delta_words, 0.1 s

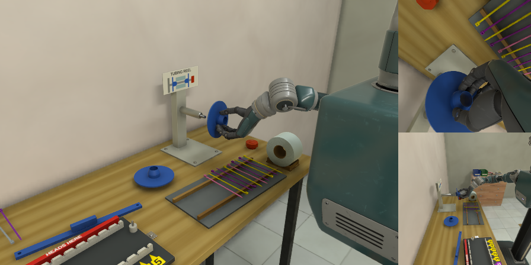R 77 360 920, -81 6 58, 3 100 -6, 28, tips 15 26 124, 22 69 125, 3 69 125, -12 62 122, -28 64 109. Base. Camera 511, 0 40 92, 100 0 0

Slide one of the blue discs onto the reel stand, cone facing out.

R left 11 down 2 near 8 tipnear 2 cw 5 tipleft 5 close 15t503525491i499482495m501490497r500501500l500500500
